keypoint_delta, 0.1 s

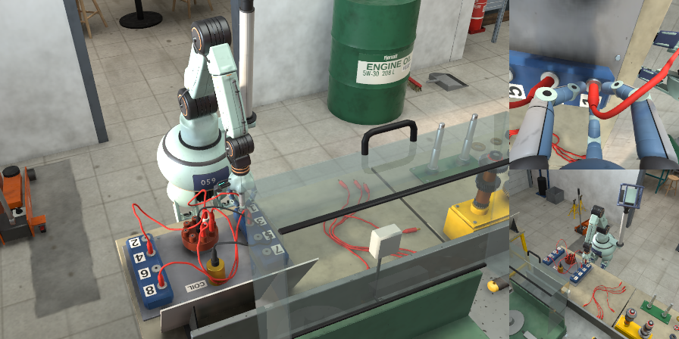R -75 1193 1370, 0 100 0, -4 0 100, 26, tips 0 -22 146, 17 11 146, -17 10 146. Base. Camera 1280, -2 60 80, 100 3 0

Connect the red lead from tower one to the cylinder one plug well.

R499497500501500489500500511t500498500i508503502m496502501
